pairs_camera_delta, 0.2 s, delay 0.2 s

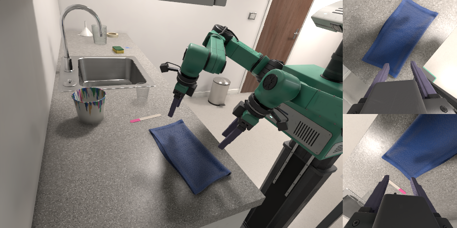R 11 -20 757, -26 65 71, -40 60 -69, 54. L 167 79 634, -42 65 63, 39 -50 78, 54. Camera 507, 12 -83 -54

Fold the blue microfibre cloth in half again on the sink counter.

R: position x=-8 y=+16 z=-58 rotation rx=-1.5 ry=-11.7 rz=-22.5 | L: position x=-26 y=-39 z=+22 rotation rx=+2.1 ry=-17.8 rz=-15.1
